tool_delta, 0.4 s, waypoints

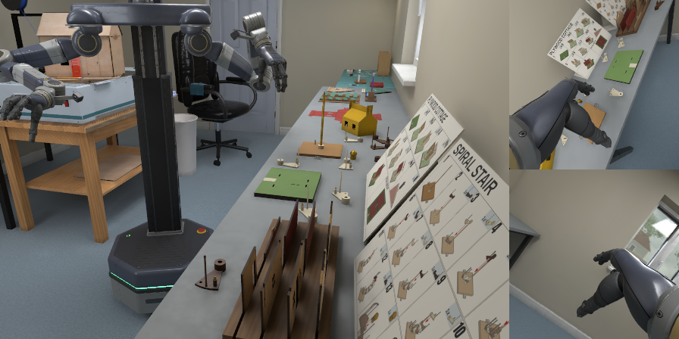R -653 267 1055, -3 70 -72, -3 -72 -69, 96, tips 15 -12 123, 24 105 124, 6 106 125, -10 40 66, -22 39 60. L 53 195 1357, 0 100 -2, -60 1 80, 96, tips 15 12 123, 24 -105 124, 6 -106 125, -10 -40 66, -22 -39 60. Base. Camera 438, 0 35 94, 100 0 0

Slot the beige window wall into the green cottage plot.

R547486490502500500500t500500500i500500500m499500500r500500501l500500500 L499500500500500500500t500500500i500500500m500500500r500500500l500500500 B500500500
